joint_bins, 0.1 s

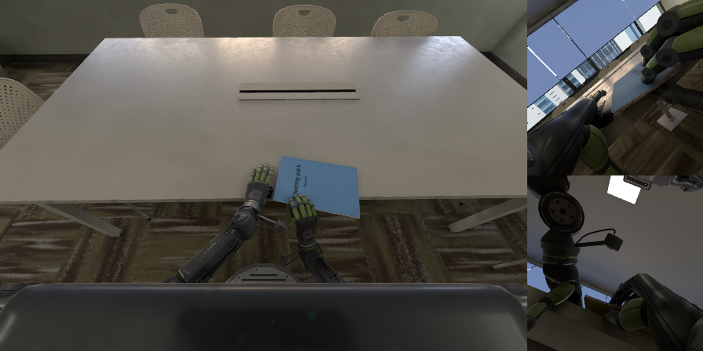R joints -3 3 -21 45 3 92 0, 378 -96 761, 94 32 13, -12 -5 99, 8, tips 18 38 125, 21 54 122, 4 67 125, -13 68 122, -28 70 109. L joints 0 8 -42 92 -42 -35 55, 441 -3 702, 44 -11 -89, -86 22 -46, 96, tips 15 36 106, 27 -143 97, 4 -153 102, -17 -145 97, -38 -122 87. Torso joints 424. Base. Head 0 57. Camera 86 1 1379, 54 0 -84, 0 -100 0

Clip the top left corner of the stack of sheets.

128 127 128 128 128 128 127 0 128 128 128 128 128 128 128 128 128 128 128 128 128 128 128 128 128 128 128 128 128 128 254 128 128 128 128 128 128 128 128 128 128 128 128 128 127 126 128 128 128 128 128 128
